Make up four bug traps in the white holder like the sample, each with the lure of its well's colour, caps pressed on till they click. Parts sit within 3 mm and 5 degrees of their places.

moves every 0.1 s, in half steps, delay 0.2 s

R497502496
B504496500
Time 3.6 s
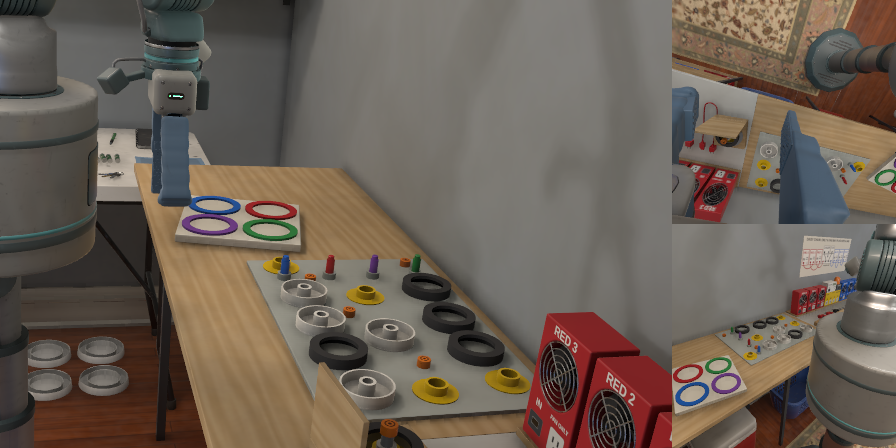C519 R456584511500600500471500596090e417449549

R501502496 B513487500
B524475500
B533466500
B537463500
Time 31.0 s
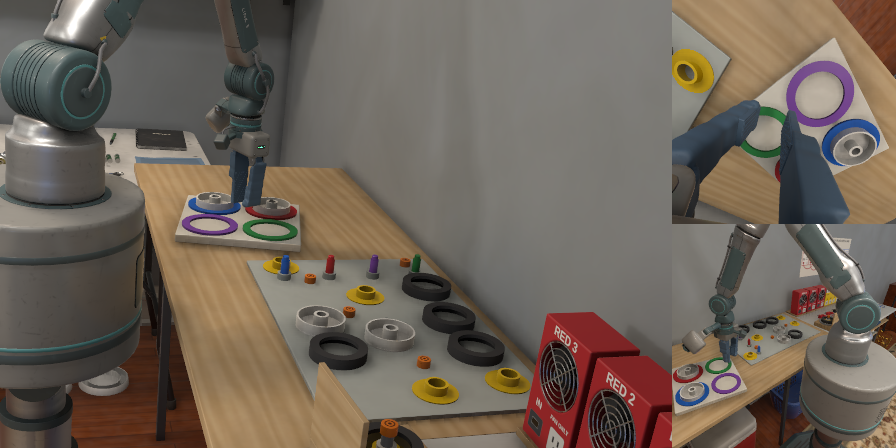C519 R467643677500600500435500576031e443494633

R549502390
R549502392
R551502392
R551502392
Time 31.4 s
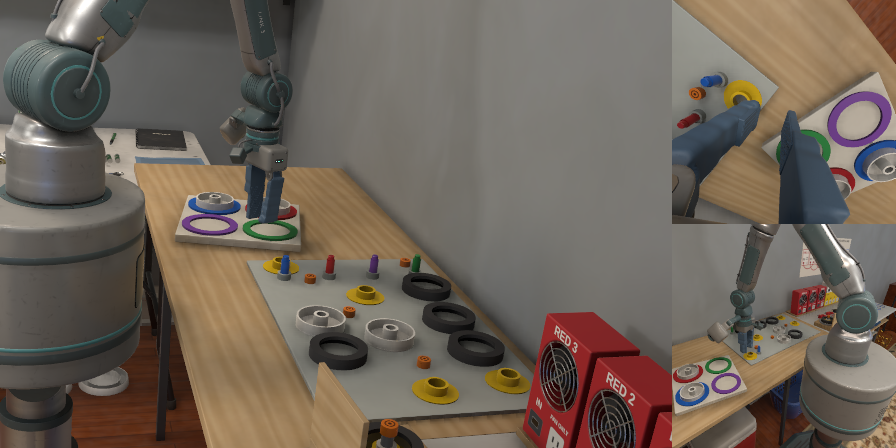C519 R479643654500600501435499576031e450492622

R551502390
R551502390
R551502390
R551502390
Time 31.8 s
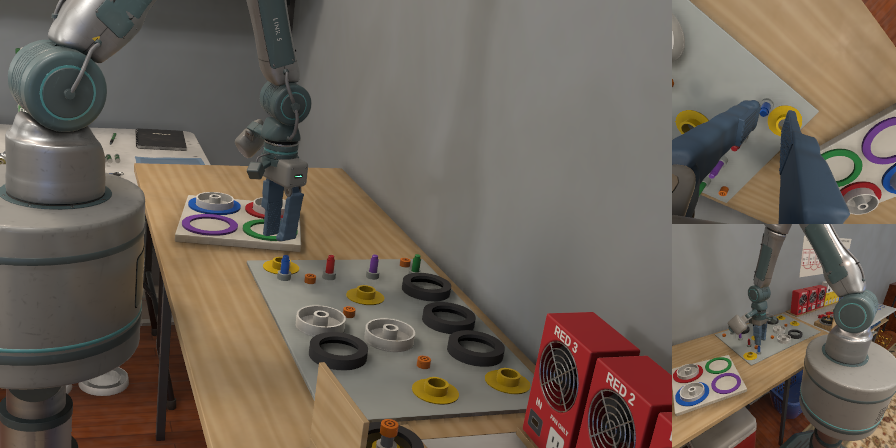C519 R488643635500600501435499576031e457491609

R551504390
R551506390
R551510392
R550518396
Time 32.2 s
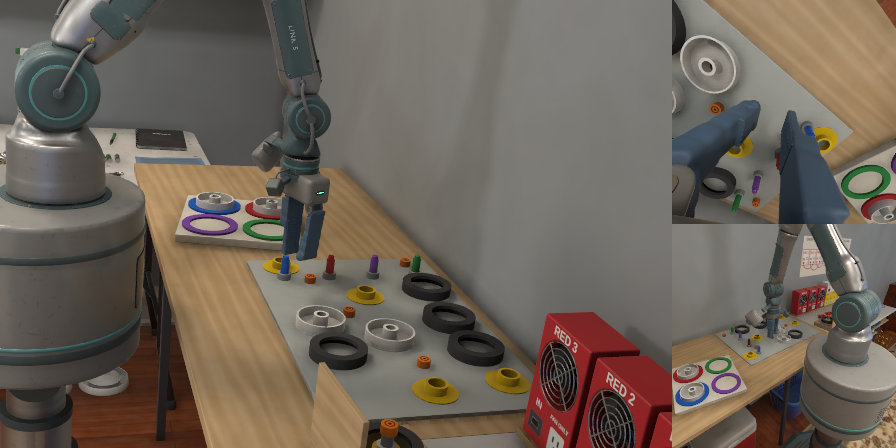C519 R498643614500600501436499577031e464492595

R541538412
R531552432
R517548464
R507534484
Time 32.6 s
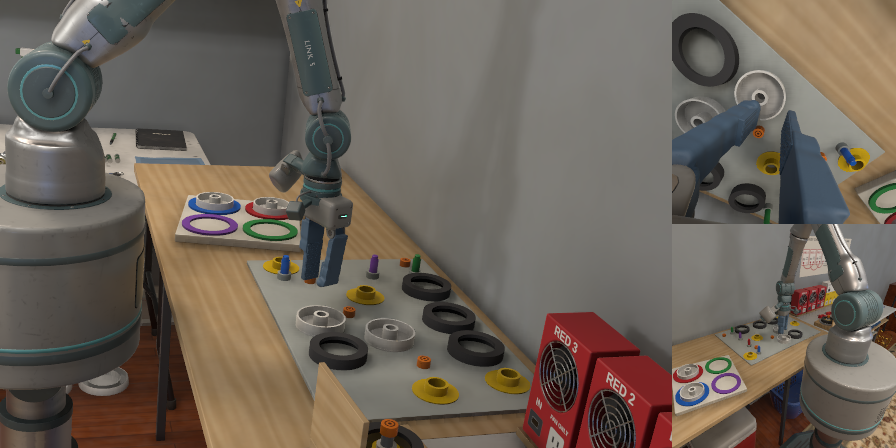C519 R507648595499600501435499576031e472498585

hold
R500506498
hold
hold
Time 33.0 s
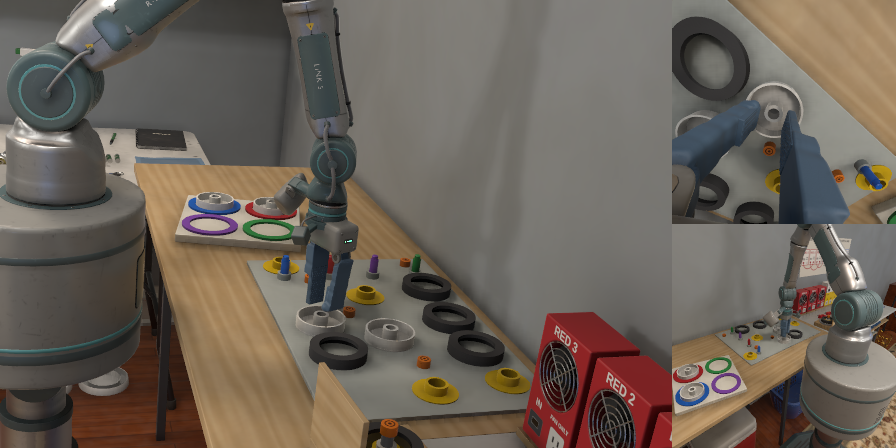C519 R508653593499600500436500576031e475501585

hold
hold
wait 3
R499512496
R497524496
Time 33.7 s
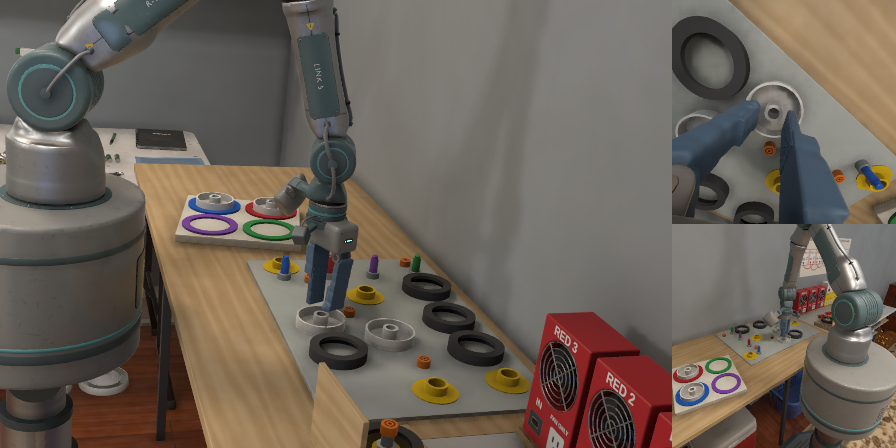C519 R508653593500600500435500576031e475501585

R497532496
R500532498
R500528498
R499522496
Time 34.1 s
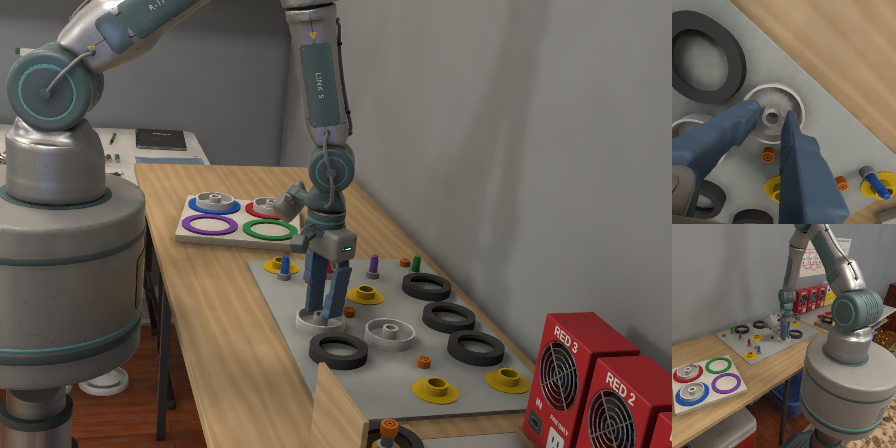C519 R508658593500600500436500576031e479505585

R499514496
R499508496
hold
hold
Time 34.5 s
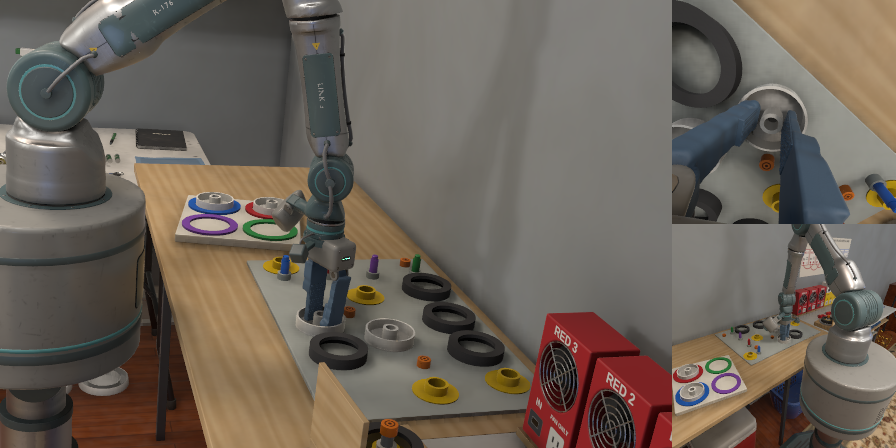C519 R508661593500600500435500576031e481507585

R499502496500500500469
hold
hold
hold
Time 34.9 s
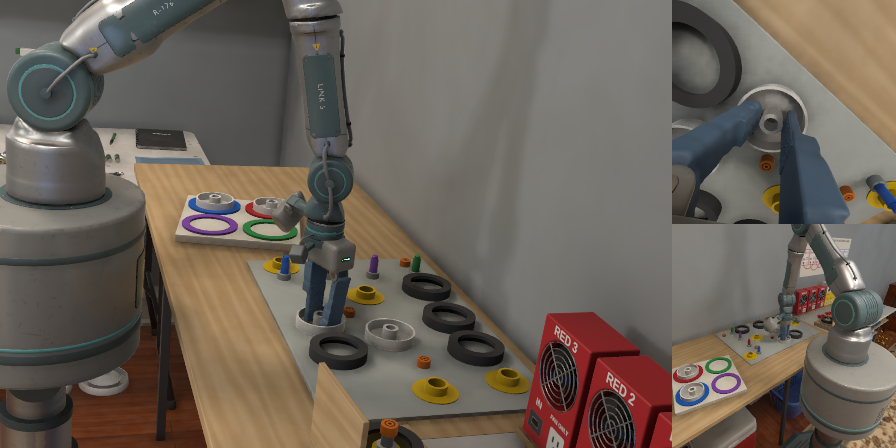C519 R508661593500600500436500576023e481507585

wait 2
R500480498
R498454500
R493430516
R487426535
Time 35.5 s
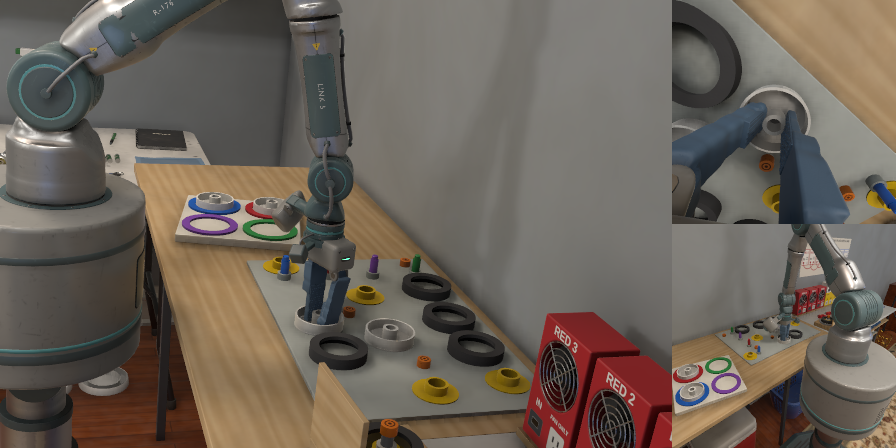C519 R508659593500600500435500576023e478504585

R481442565
R474466591
R469486606
R468496611
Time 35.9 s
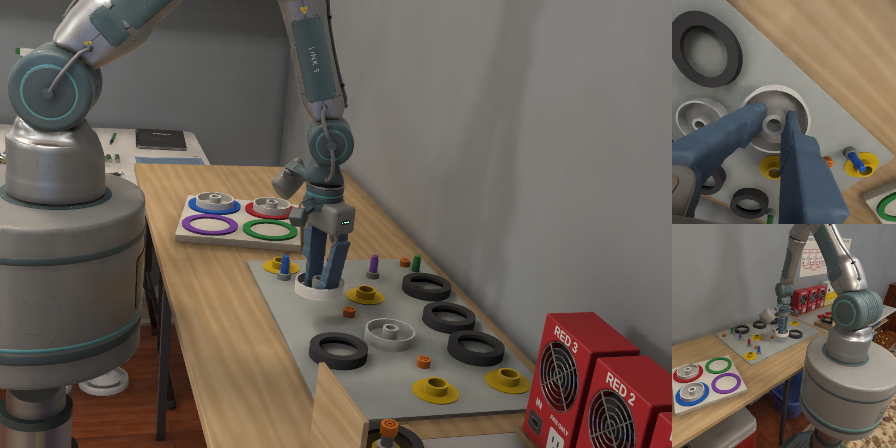C519 R505646602500600499436501576023e468495593

R468500611
R468500611
R468500611
R468500611
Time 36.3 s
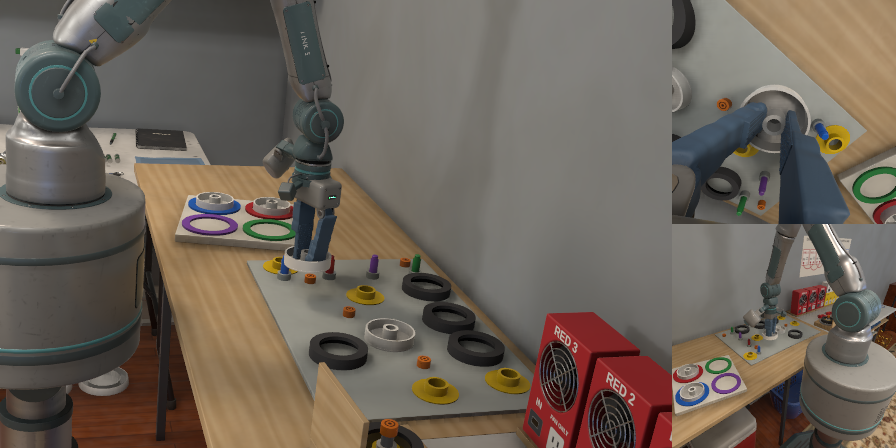C519 R499645625500600498436501576023e463494607

R468502611
R468502611504498501500
R468502611
R468502611
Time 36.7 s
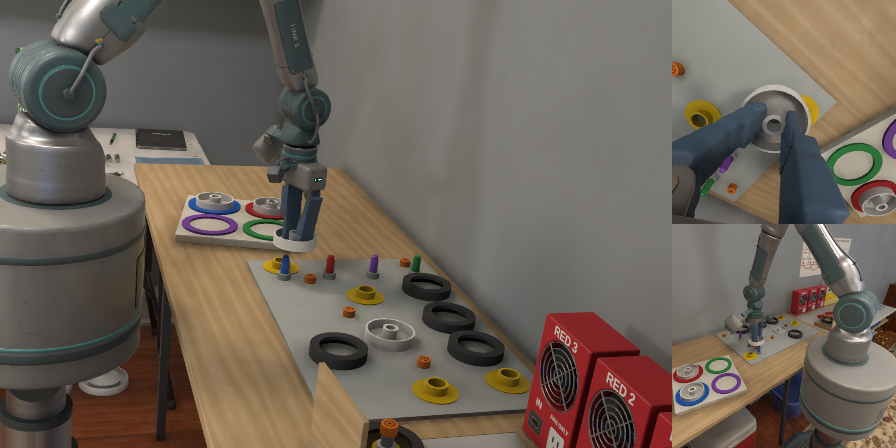C519 R492645647500600498436501576023e457495619

R468502611
R468502611
R468510611
R469520606
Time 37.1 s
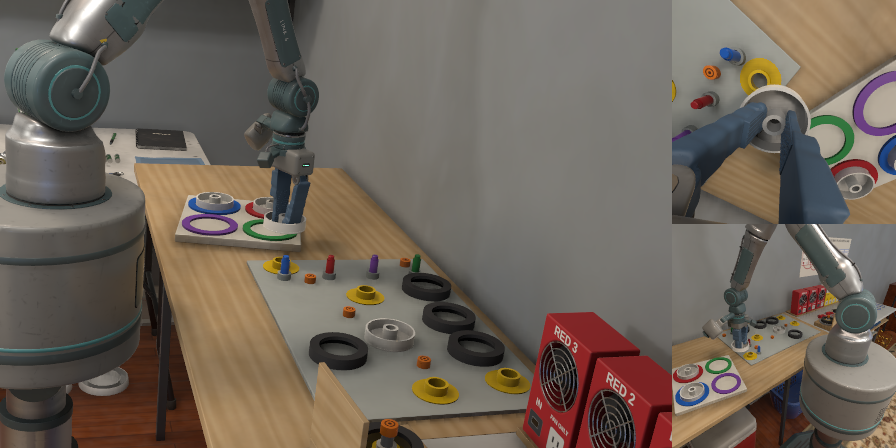C519 R486645670500600499435501576023e452498631

R475538587
R482550563
R490546533
R496532511
